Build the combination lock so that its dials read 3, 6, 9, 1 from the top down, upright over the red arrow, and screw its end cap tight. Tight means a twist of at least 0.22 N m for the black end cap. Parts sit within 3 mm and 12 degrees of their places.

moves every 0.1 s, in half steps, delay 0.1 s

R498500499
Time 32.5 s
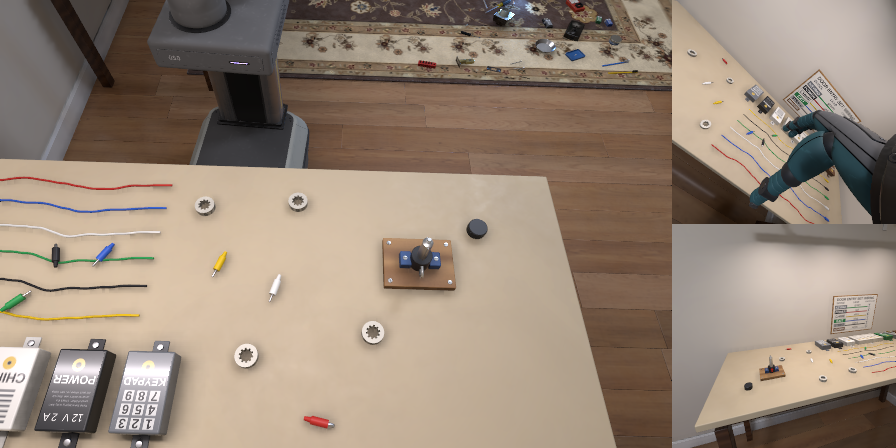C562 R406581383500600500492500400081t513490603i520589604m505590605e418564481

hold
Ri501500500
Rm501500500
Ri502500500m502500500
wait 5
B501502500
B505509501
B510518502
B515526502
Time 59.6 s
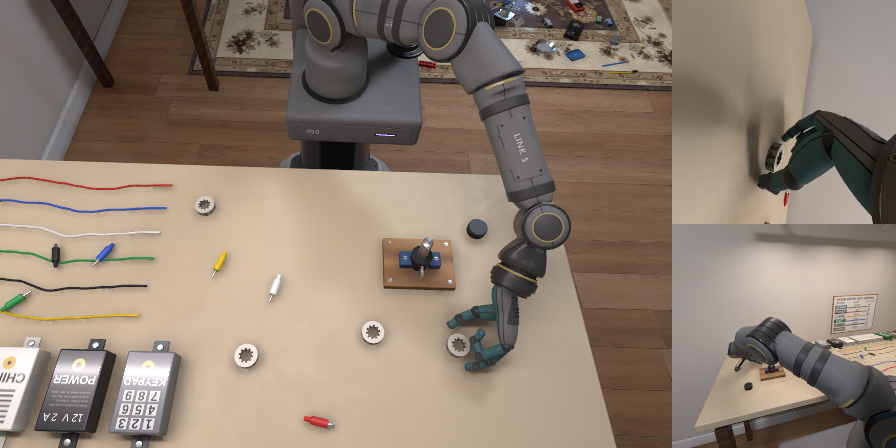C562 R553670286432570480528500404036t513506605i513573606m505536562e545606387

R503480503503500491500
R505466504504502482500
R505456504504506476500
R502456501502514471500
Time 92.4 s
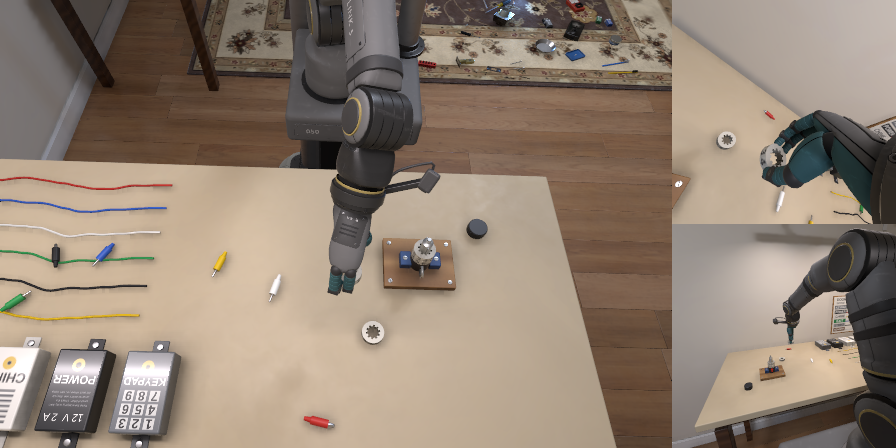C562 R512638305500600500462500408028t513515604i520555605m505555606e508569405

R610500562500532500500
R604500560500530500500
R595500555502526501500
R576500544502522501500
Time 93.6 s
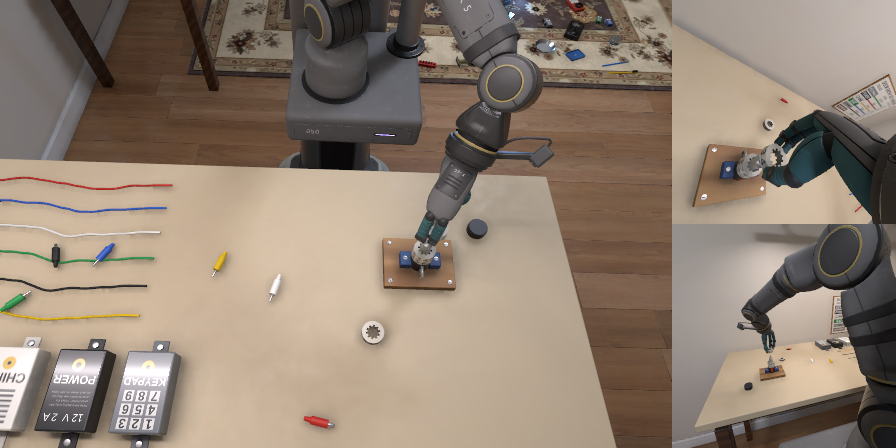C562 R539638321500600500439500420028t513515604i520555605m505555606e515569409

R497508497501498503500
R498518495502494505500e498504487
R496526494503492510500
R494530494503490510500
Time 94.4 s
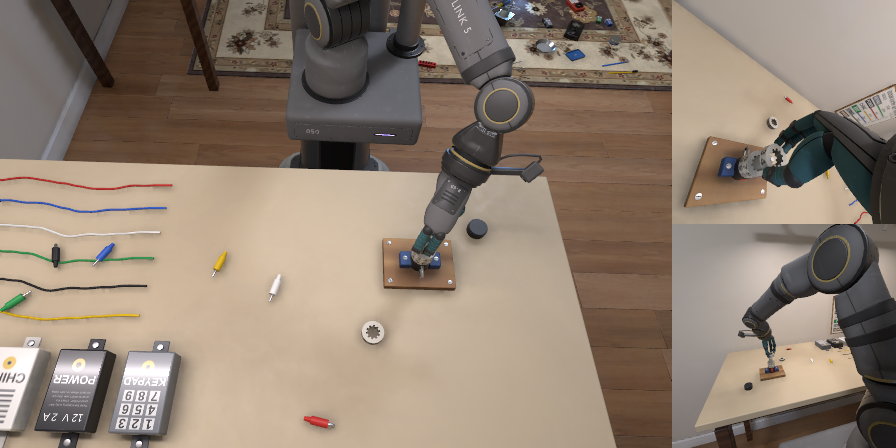C562 R538645320493600503445499417028t513515604i520555605m505555606e516570405

R498522499
R498524499
R498524499
R498524499
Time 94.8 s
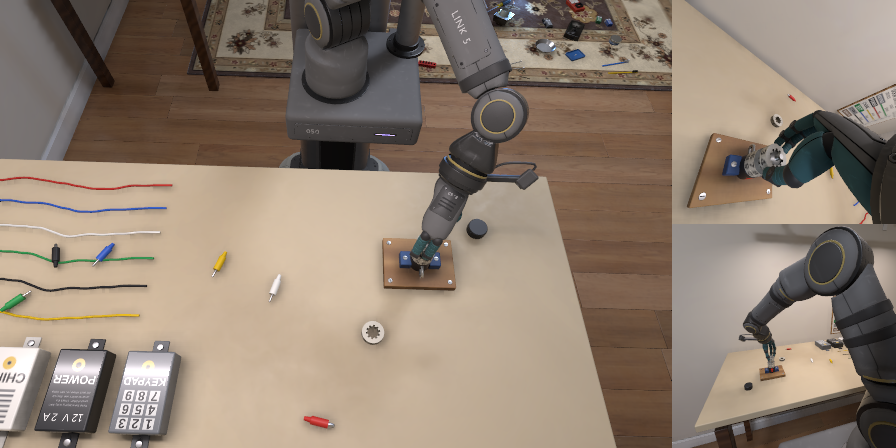C562 R538650320493600503445499417028t513515604i520555605m505555606e517571404

hold
R498508499
hold
hold
Rt499507499i500497499m500496499
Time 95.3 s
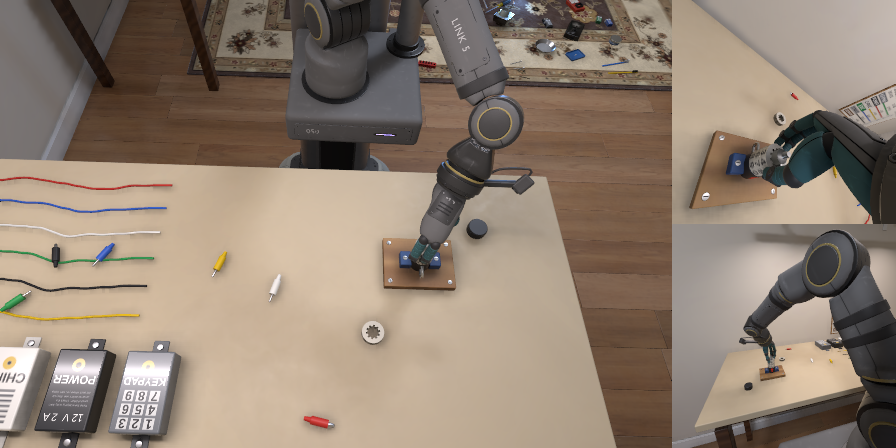C562 R538652320493600503445499417028t513514604i520555605m505555606e518572403

R498500499500498500500t500501500i500500501m500500501
Rt500499500i500501500m500501500
Rt500499500i500502500m500502500
Rt500498500i500502499m500502499
R498496499t500497500i500503500m500503500
R498478499t500492500i500511500m500512499
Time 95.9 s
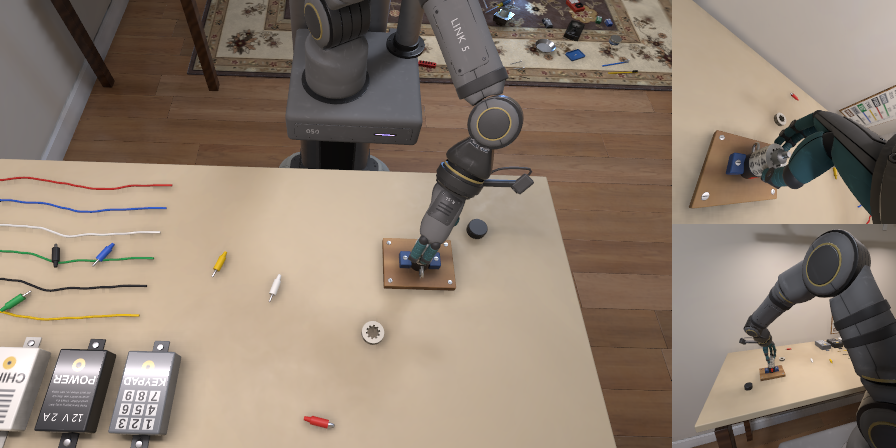C562 R538652320493600503445499416032t513512604i520557605m505557606e517572403

R498454499t500488500i500516501m500517500
R495424496500504500500t500490500i500515500m500516499
R488404485499510497500t500496500
R469420455499516497500t500501500
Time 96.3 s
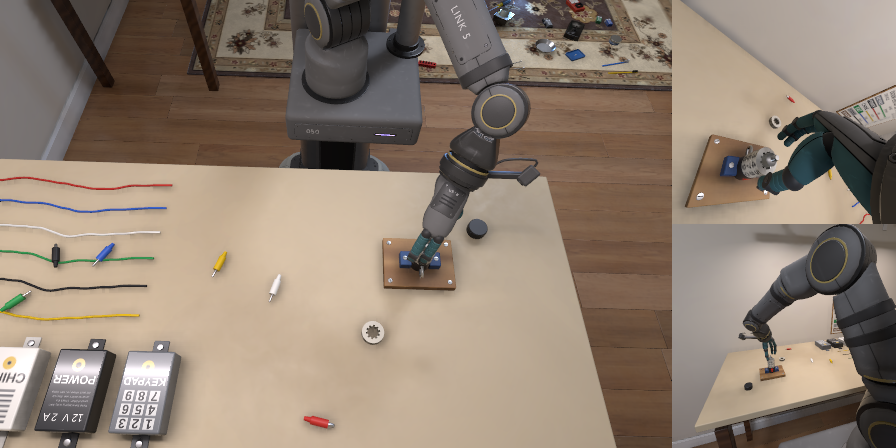C562 R538643319493600503444498417059t513501605i520573606m505574606e515570406

R448452424498520495500m500501500
R434498404499522496500i500501500
R430530399498522495500
R434562404497522497500
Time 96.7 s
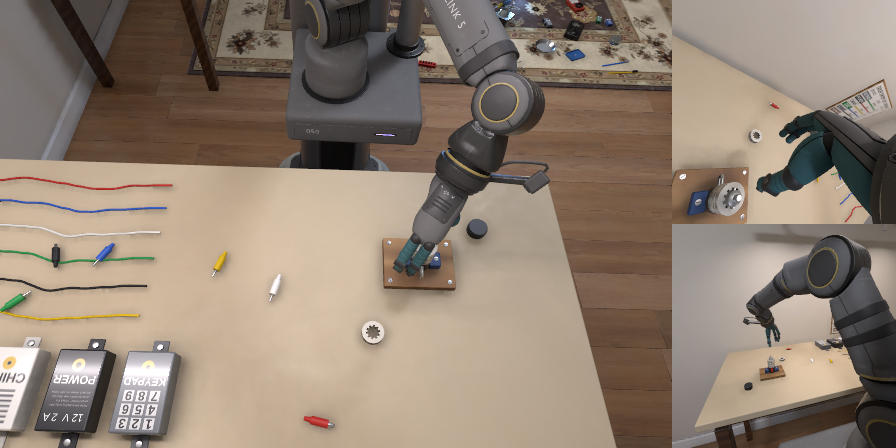C562 R529636306497600503434500425060t513503605i520575605m505576605e516575396

R443584416495522496500
R458600438495520496500
R472604460495518496500
R484590479497514497500
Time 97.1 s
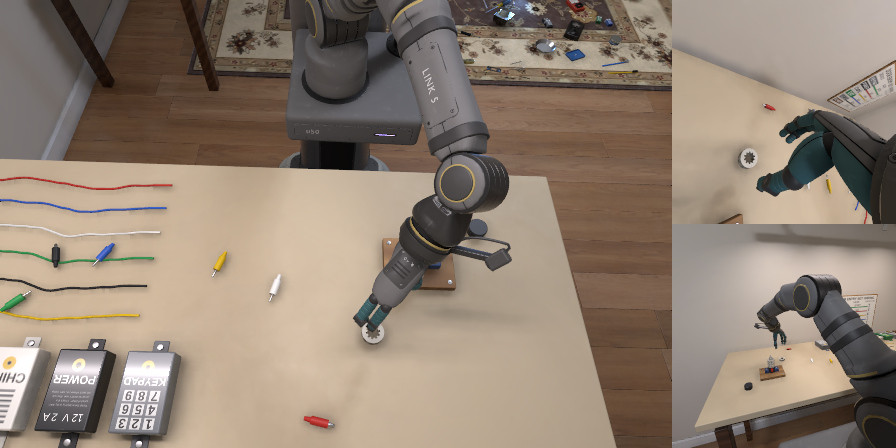C562 R520651292499600501425500434060t513503605i520576605m505576605e518586383

R491566490
R497538497498504499500
hold
hold
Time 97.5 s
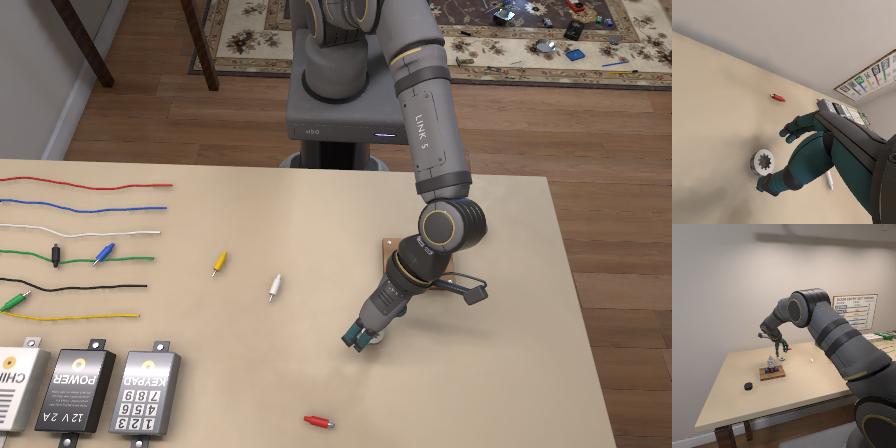C562 R518662290500600500422500438060t513503605i520576605m505576605e519589381

hold
R497512503t500502500i500497500m500497500
R498528506t500504500i500495500m500495500
R499536504t500504500i500495500m500495500
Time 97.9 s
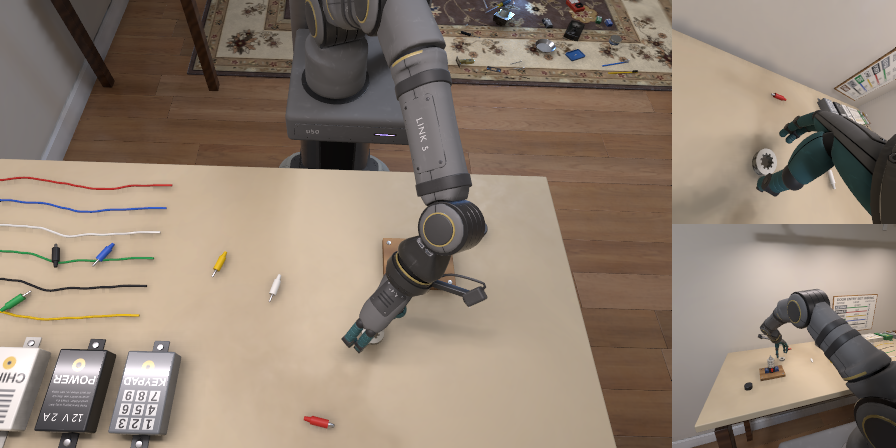C562 R518663290500600500421500438058t513504605i520574605m505575605e519590380

R499534502t500504500i500495500m500495500
R497524501t500504500i500495500m500495500
Rt500504500i500495500m500495500
Rt500504500i500495500m500495500
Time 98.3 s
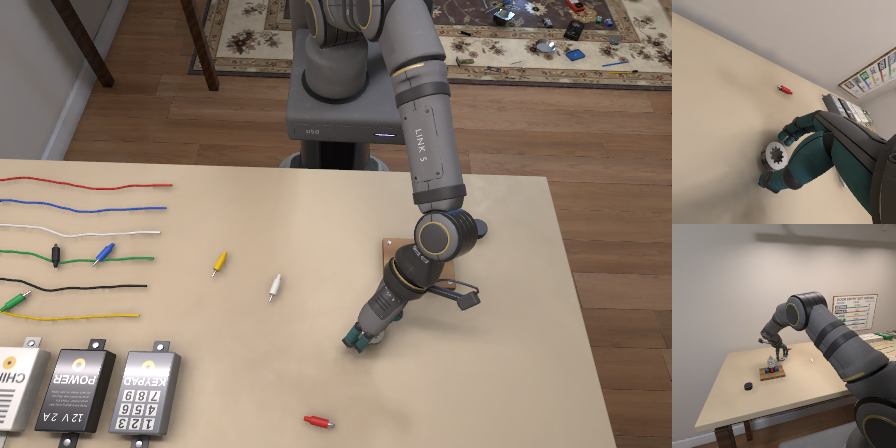C562 R518669291500600500421500438047t513508605i520568605m505568605e520591379

Rt500504500i500495500m500495500
Rt500504500i500495500m500495500
Rt500504500i500495500m500495500
Rt500504500i500495500m500495500
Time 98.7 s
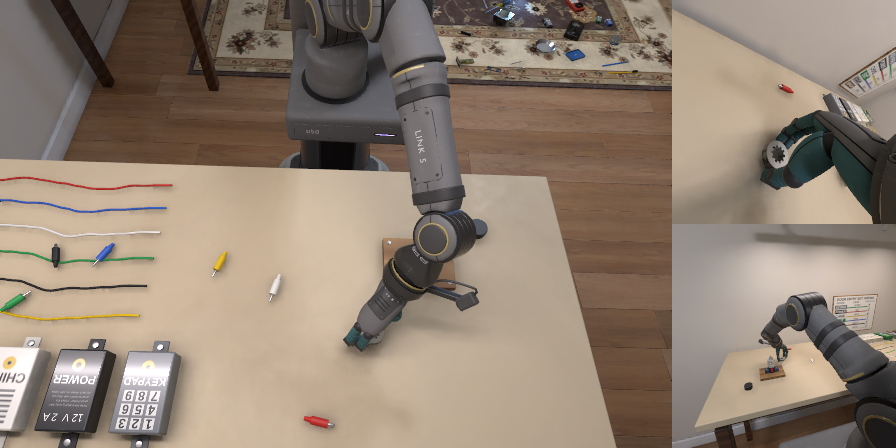C562 R518669291500600500421500438037t513513605i520562605m505563605e520591380

Rt500504500i500495500m500495500
Rt500505500i500495500m500495500
Rt500501500i500499500m500495500
Rt500503499i500499499m500499499
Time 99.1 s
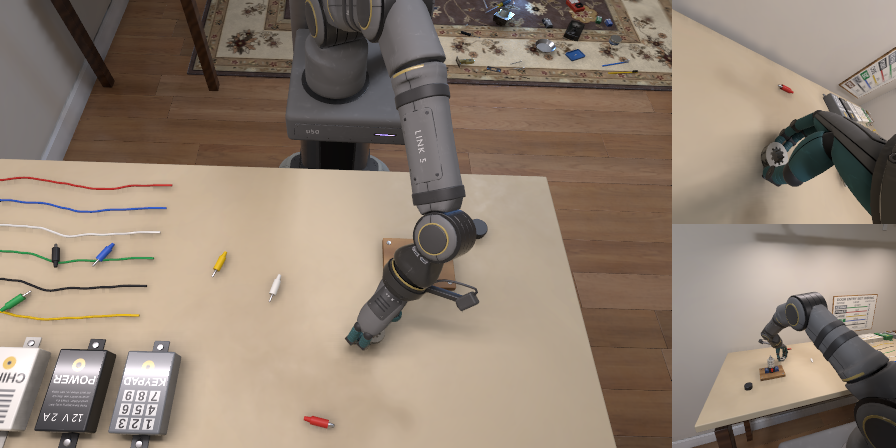C562 R518669291500600500421500438030t513515605i520558606m505557606e520591380

R500496500t501508499i499497499m500497499
R500482500t501513498i499494499m500496498
R500464500500496500500t501514498m500494498
R499444502500486500500t501513497i499492498
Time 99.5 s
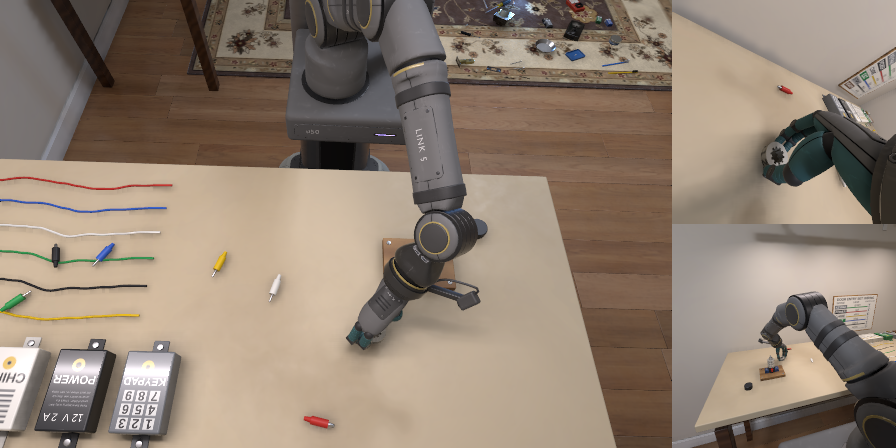C562 R518666291500600500422500438028t513517605i520558606m505557605e520590380

R502430507500474500500m500493498
R507418515500466500500
R515414524500462500500
R523416536500460500500
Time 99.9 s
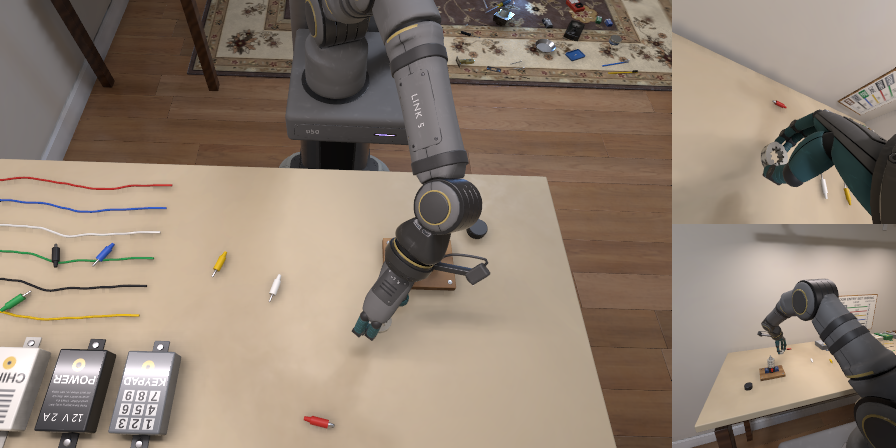C562 R520653293500600500435500424028t513517604i520557605m506556605e516582387

R530424547500460500500
R537438558502460501500
R542452566503460499500
R549468572503460499500
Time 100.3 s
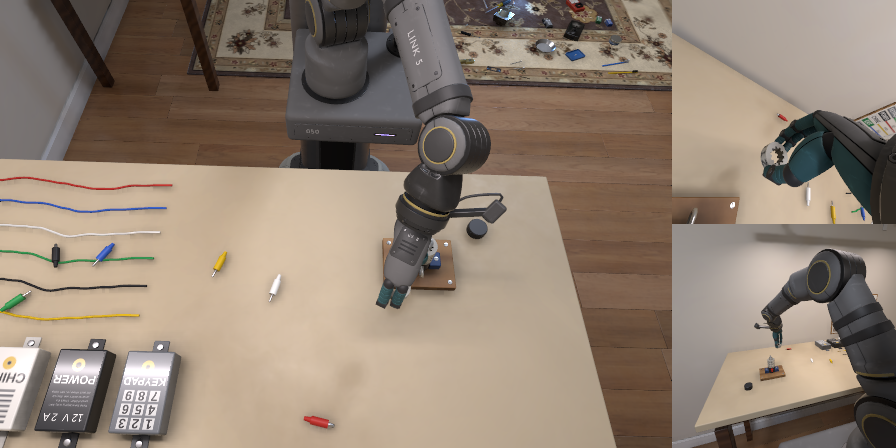C562 R525642301500600499453499412028t513517604i520557605m506556605e513574396

R550478575501460498500
R549488572500462500500
R542494566500466500500
R533498550502474501500
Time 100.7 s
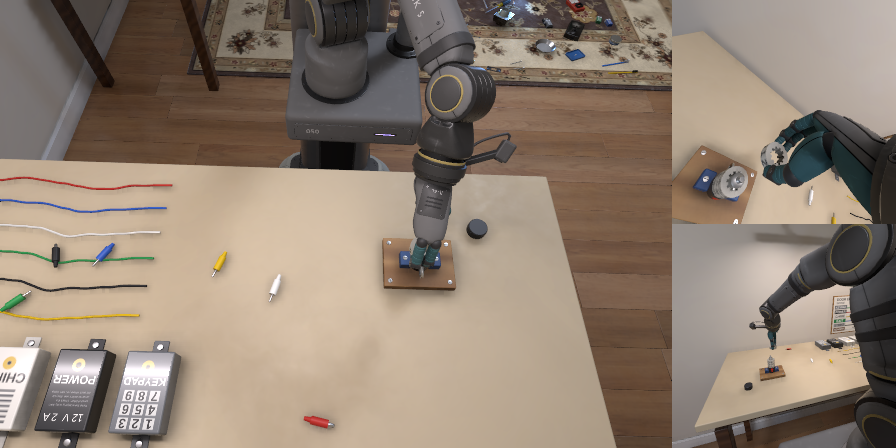C562 R535638316500600499479499402028t513517604i520557605m506556605e509567411

R523500536503482499500
R512500519503490499500
hold
hold
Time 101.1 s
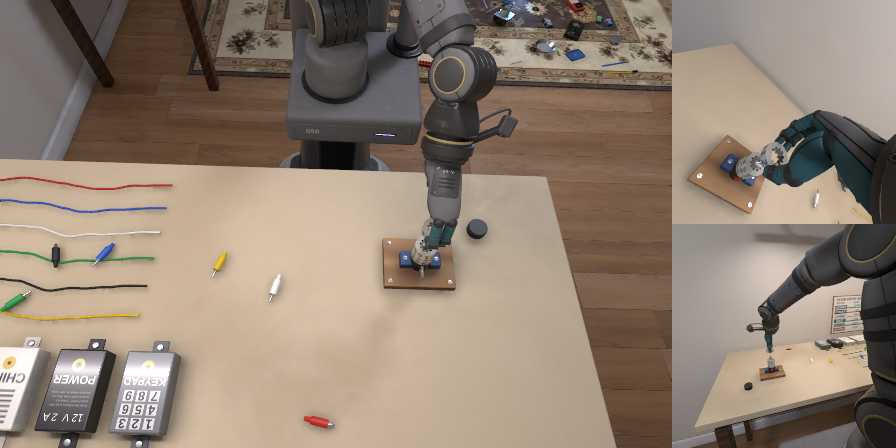C562 R539638321500600500487500401028t513517604i520557605m506556605e508566415

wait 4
R496500499
hold
hold
hold
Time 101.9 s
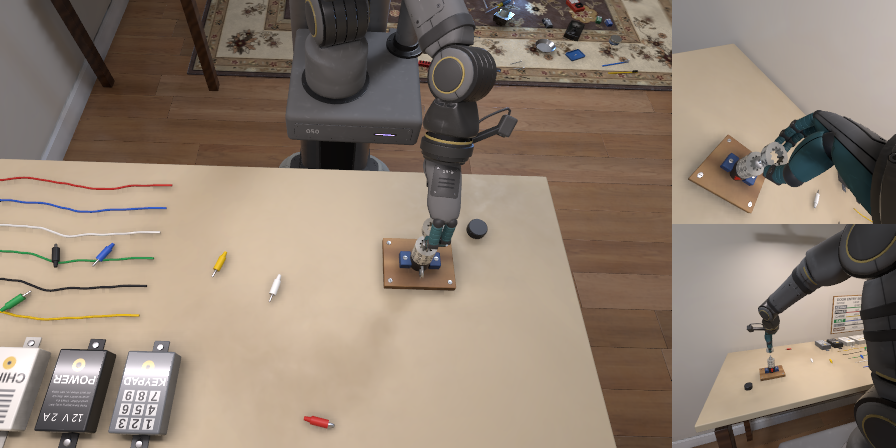C562 R538638321500600500487500401028t513517604i520557605m506556605e508566414

R499510497
R499520497
R499530497500502500500
R499532497
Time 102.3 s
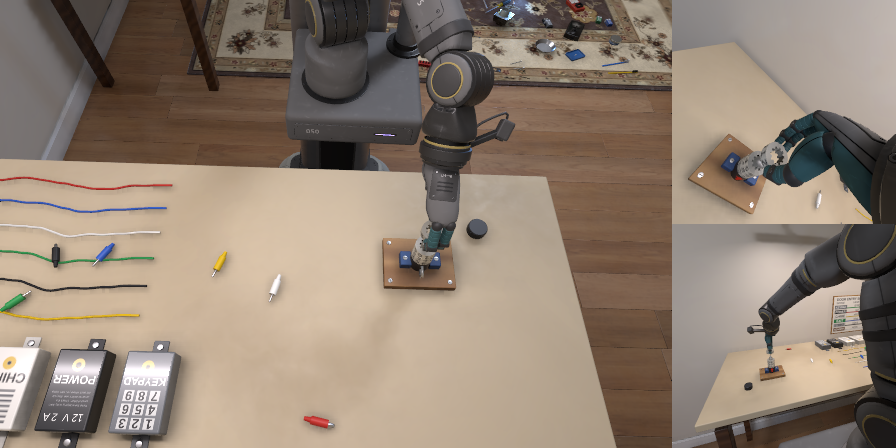C562 R538641320500600500487500401028t513517604i520557605m506556605e508566413

R499528497497502501500
R497524497
R496520499
R498518499t500514498i500494499
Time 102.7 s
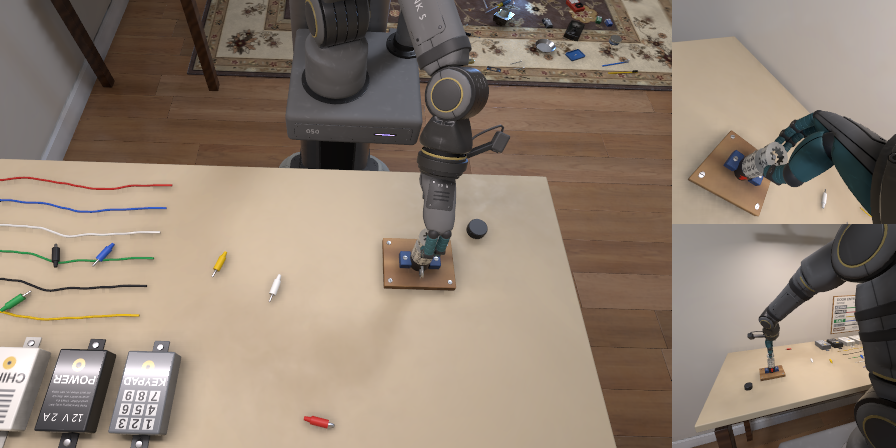C562 R538646320500600499486499401028t513517604i520557605m506556605e509567411

R498518499
R498516499
R498512499
hold
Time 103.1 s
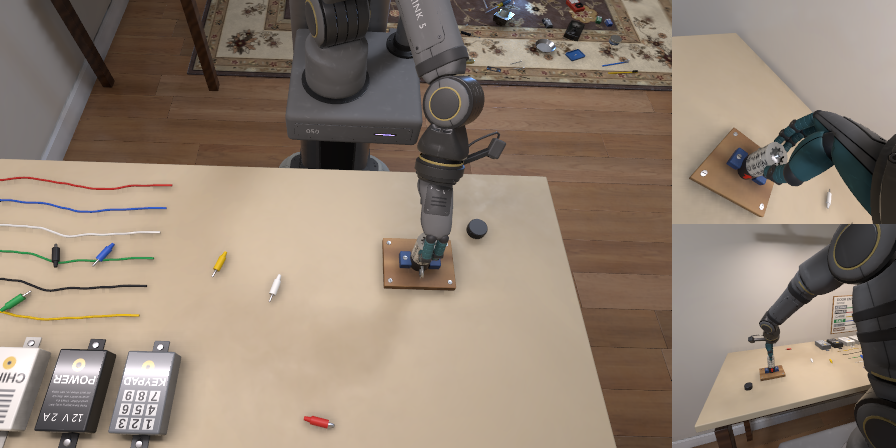C562 R538649320500600499486499401028t512517605i521557605m506556605e510567411

R498502499
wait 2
Rt501507499i499497499m500497499
Rt501500500i500499500m500499500
R498500499502498501500t500499500i500501500m500501500
Rt500498500i500502500m500502500
Rt500498500i500503500m500503500
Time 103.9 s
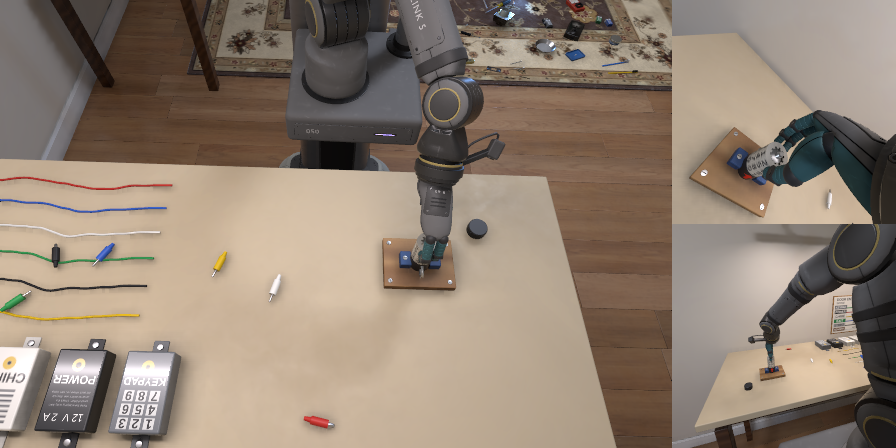C562 R538649320499600500487500401031t512515605i521558605m506558606e510567410

R498496499t500498500i500503500m500503500
R498480499t500493500i500509500m500510500
R498462499500498500500t500489500i500513500m500514500
R500454500499488497500t500489500i499514500m500514500
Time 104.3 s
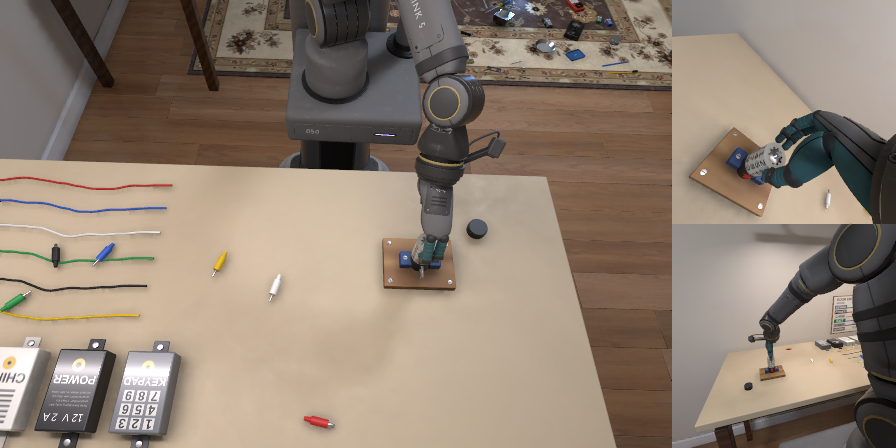C562 R538647320499600500487500401041t512511605i521564606m506564606e509567411

R500454500501474498500t500494500
R502458501500462500500
R506460502500456500500
R511462506500456500500
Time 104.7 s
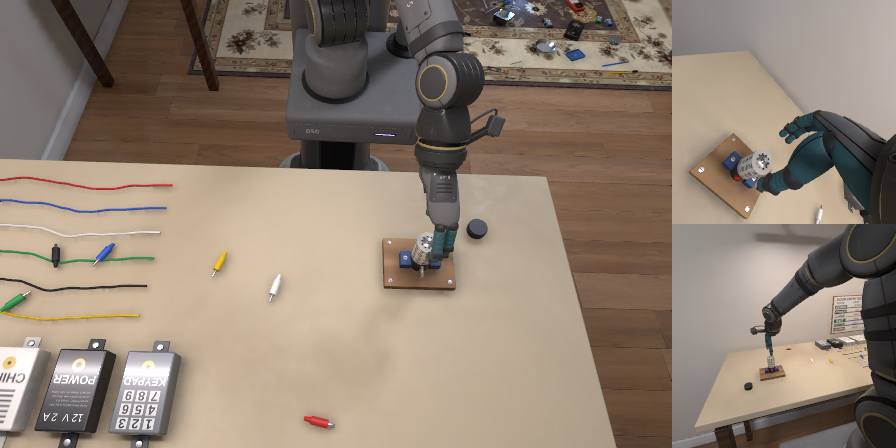C562 R539639320500600500504500400060t512503605i520576606m506575606e507566414

R516466510500456500500
R522474514500454500500
R527484518500454500500
R531494520501454498500
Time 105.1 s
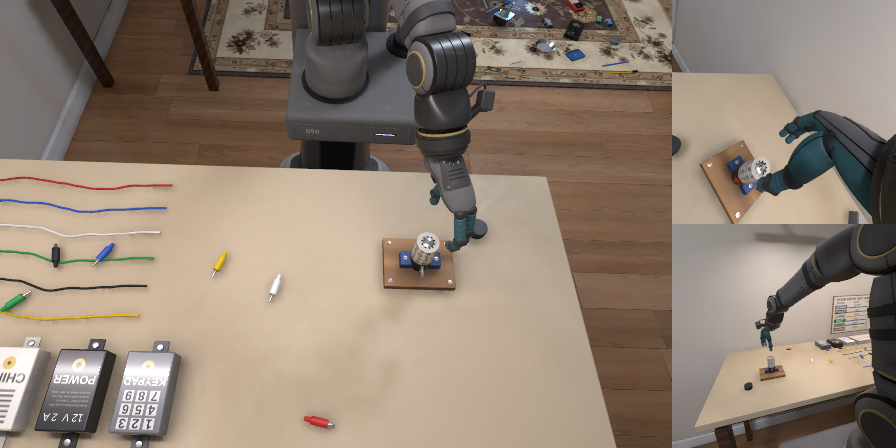C562 R543634323500600499535500406060t512503605i520576606m506575606e505565417

R533500520501454498500
R533506520500454500500
R531508520500454500500
R531512520500456500500
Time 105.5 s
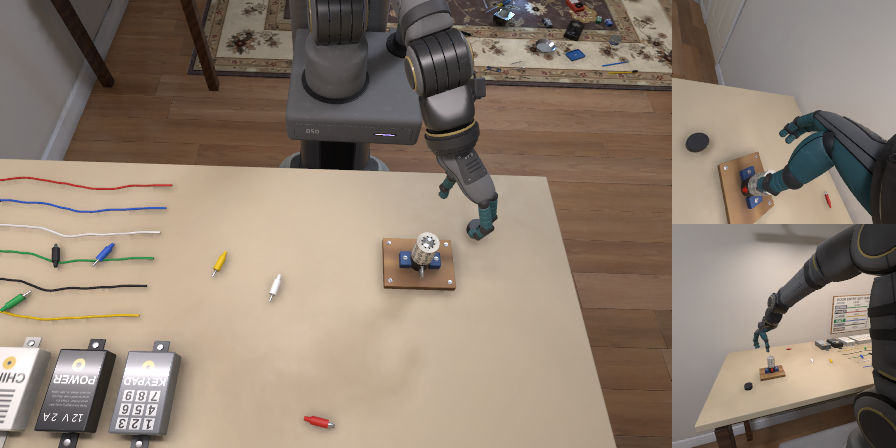C562 R549634327500600499560500420060t512503605i520576606m506575606e505565417

R531514520500456500500
R531516520500454500500
R529516519501454498500
R527518518501454498500
